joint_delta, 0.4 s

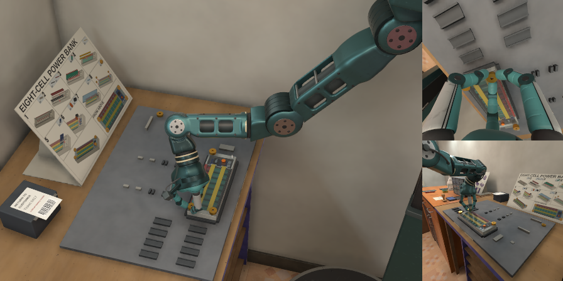R joints -27 34 55 37 -105 70, 456 262 56, 0 -1 -100, 78 -62 0, 16, tips 0 -17 152, 13 8 151, -14 8 152. Torso joints 835. Base. Camera -82 1148 1267, 35 -64 -68, -88 -47 0

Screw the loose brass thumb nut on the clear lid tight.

R508404668526670824485t500511495i491494495m512492493 B500500500
